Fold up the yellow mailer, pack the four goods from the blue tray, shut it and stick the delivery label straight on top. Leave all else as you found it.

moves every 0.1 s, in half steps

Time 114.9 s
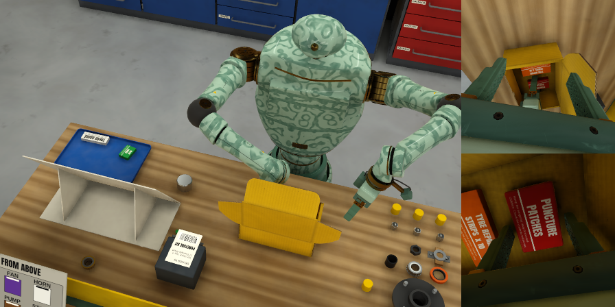C547 R536834482495599484404500529068e484761535 L594784460473596500442483420081e663733508

R501474503
R503446507
R502414508
R499388512500502500500
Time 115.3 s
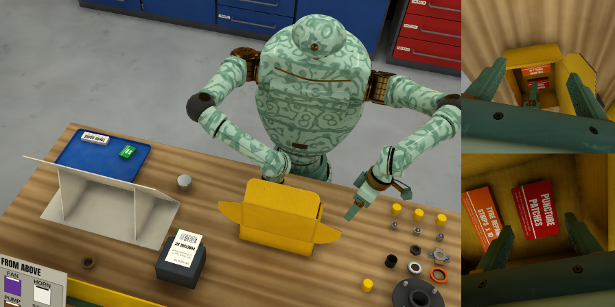C547 R536823482495599484404500529068e484755536 L594784460473596500442483420081e663733508

R479392524500518500500
R448414537500538500503
R419448549500556500500
R405482554500566500504
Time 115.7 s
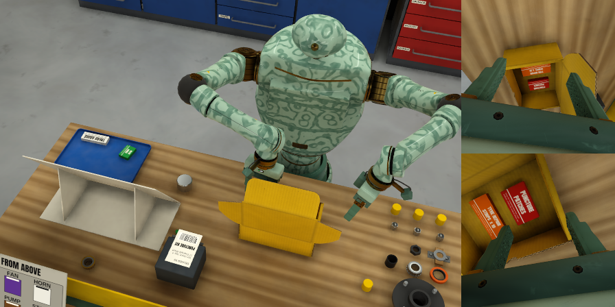C547 R526805490491598485414501551071e476744545 L594784460472596500442483420081e663733508

R399496557500572500500
R397500559502574501500
R403500557502574501500
R410500555502574501500
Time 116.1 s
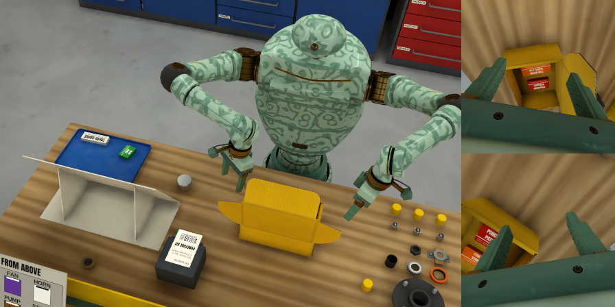C547 R505804502485598491453501588072e462744557 L594784460472596500442483420081e663733508

R411500553502574501500
R414500553500574500500
R416500552500574500500
R419500551502574501500
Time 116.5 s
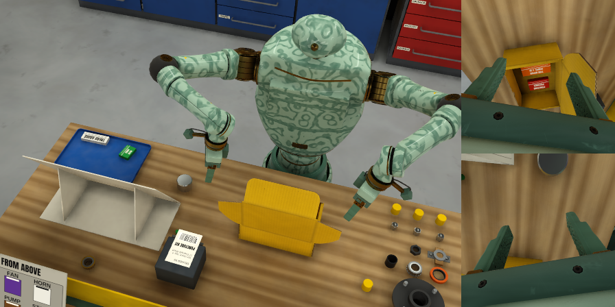C547 R486804513483599500506501600072e453746571 L594784460472596500442483420081e663733508

R419500551502574501500
R419502551500574500500
R417502550500574500500
R416502552502574501500
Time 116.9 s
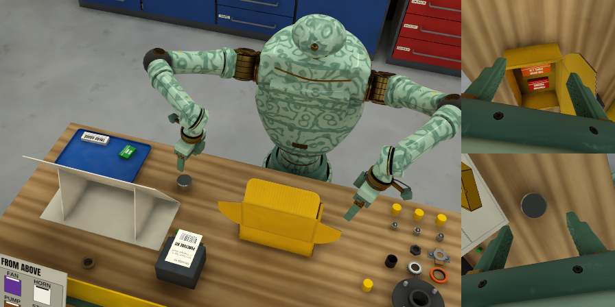C547 R471805522486599508551500586072e446750584 L594784460472596500442483420081e663733508

R411504553502574501500
R407506555502574501500
R404508556502574501500
R400510555502574501500
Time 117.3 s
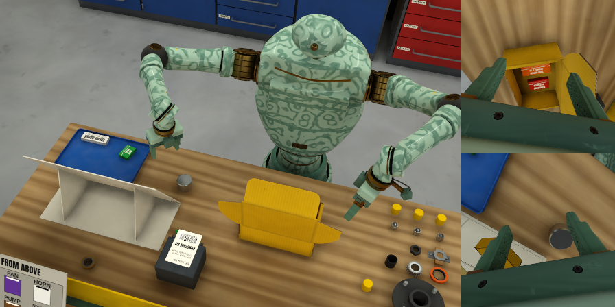C547 R450806535494599516592499540072e443756598 L594784460472596500442483420081e663733508

R394512556502574501500
R390512558501574503500
R394512556501572503500
R397512556502570501500
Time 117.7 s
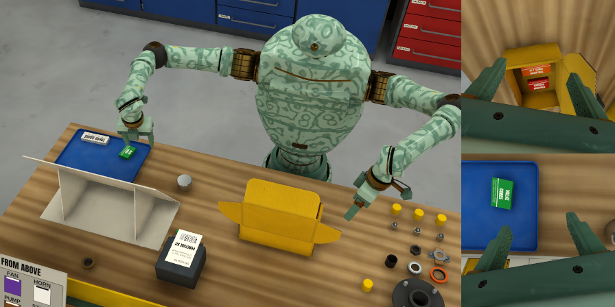C547 R427808547503599517599499487072e442761608 L594784460472596500442483420081e663733508

R414510545502560501500
R432508536501546503500
R461504522501526503500
R484502509
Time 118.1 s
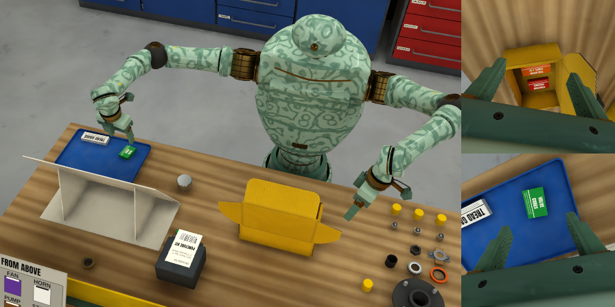C547 R413810554509598515589499454072e442763610 L594784460473596500442483420081e663733508

hold
hold
R503520507502500501496
R505544513500502500489
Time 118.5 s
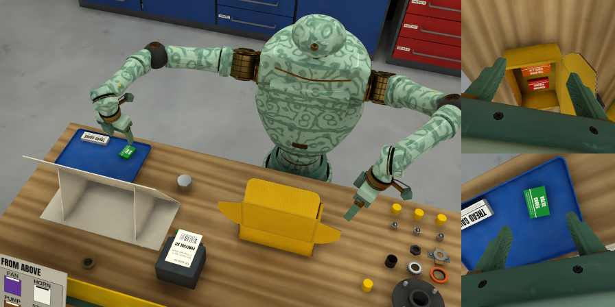C547 R413812555508598516589500454068e442763610 L594784460473596500442483420081e663733508

R506562516
R508568517
R505562513
R503552507
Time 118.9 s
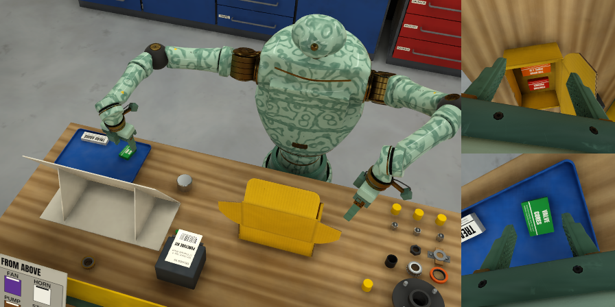C547 R414826558508598516588500453061e442767614 L594784460473596500442483420081e663733508

R502542501
R502536501
R502520501
R500506500
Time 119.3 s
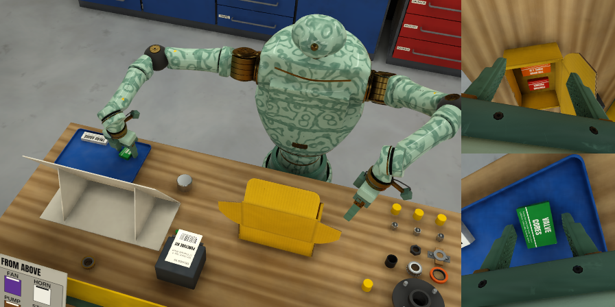C547 R414833558508598515588500453061e442768613 L594784460473596500442483420081e663733508

hold
R499498502500500500471
hold
hold
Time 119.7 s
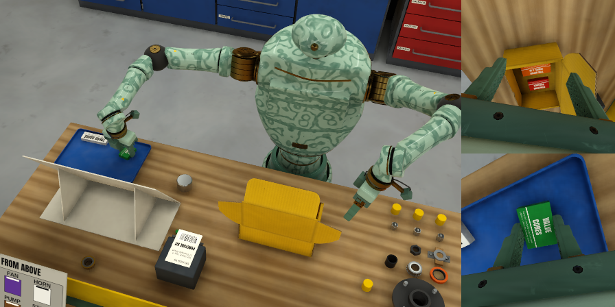C547 R414833558509598515588500453039e442768613 L594784460473596500442483420081e663733508

hold
R502496501
R502480501
R502464501500500500490
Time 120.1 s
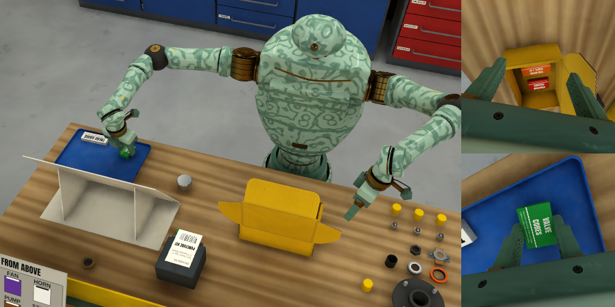C547 R414831558508598515588500453039e442768614 L594784460473596500442483420081e663733508

R500460500
R500464500
R502478501
hold
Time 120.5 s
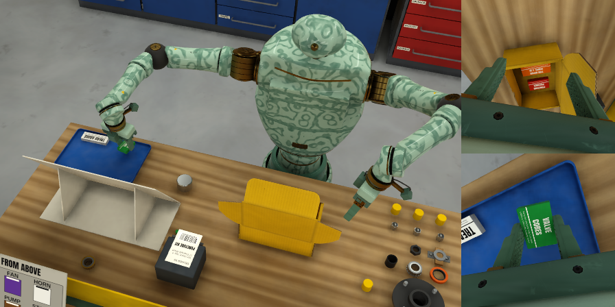C547 R414825558508598515588500453039e442767614 L594784460473596500442483420081e663733508

hold
hold
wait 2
R504468498500496500500
R516442491500488500500
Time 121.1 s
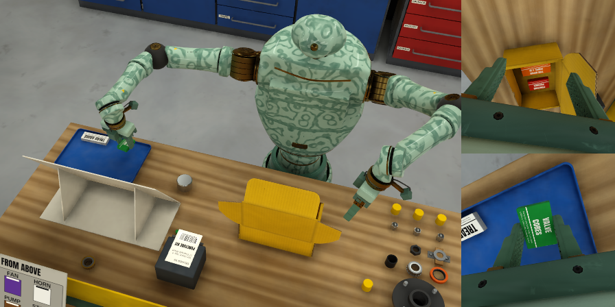C547 R415820557508598515589500455039e442767614 L594784460473596500442483420081e663733508

R547440474500468500500
R576450455502446501500
R591462444502434501500e496476466
R598472441500430500500e500470461 Le500500500
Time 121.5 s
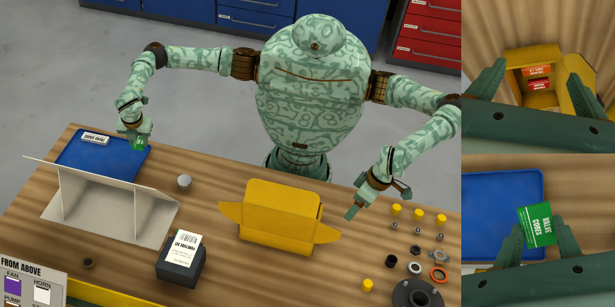C547 R428811549501598518599501487039e442764610 L594784460473596500442483420081e663733508

R601476440499430497500
R599478439499430497500
R599480439501428498500
R595484441501430498500
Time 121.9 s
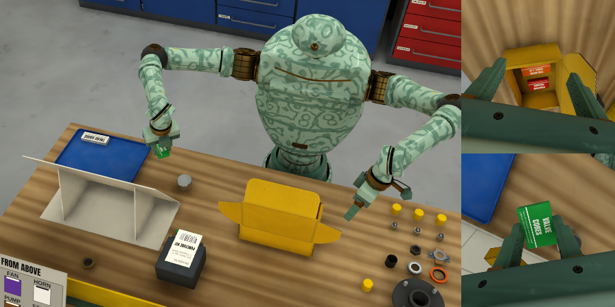C547 R452806534491598516589500545039e442757599 L594784460473596500442483420081e663733508

R591486444499430497500
R586490447498430499500
R583494450498430499500
R581498451499430497500
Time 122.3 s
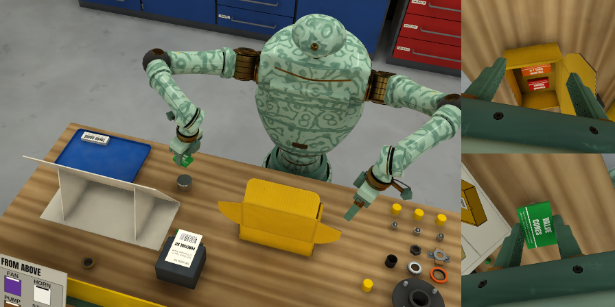C547 R470804523485598510555500584039e446751584 L594784460473596500442483420081e663733508

R581500451501428498500
R581500451500428500500
R580498450498428499500
R581500451499428497500
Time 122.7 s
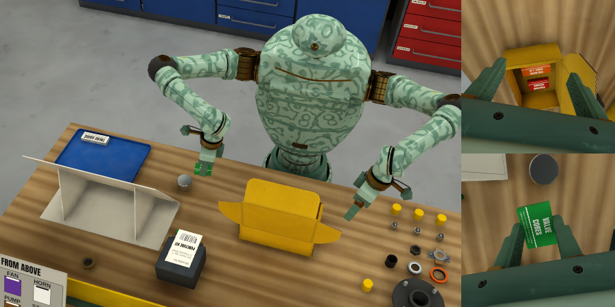C547 R487804512482598501505500600039e452748571 L594784460473596500442483420081e663733508

R584500451499428497500
R589500447498428499500
R599500444498430499500
R607500442500432500500
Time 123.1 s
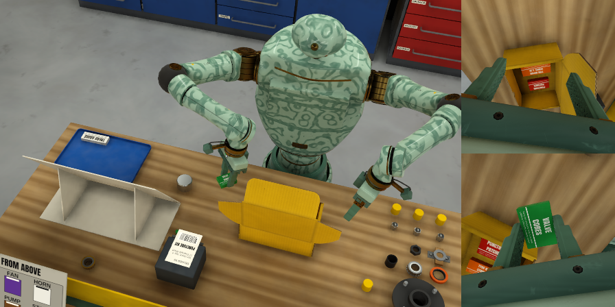C547 R507805501484598492454499589039e462745557 L594784460473596500442483420081e663733508

R614500439500436500500
R616500439499442497500
R618500440499444497500
R617500442498446499500
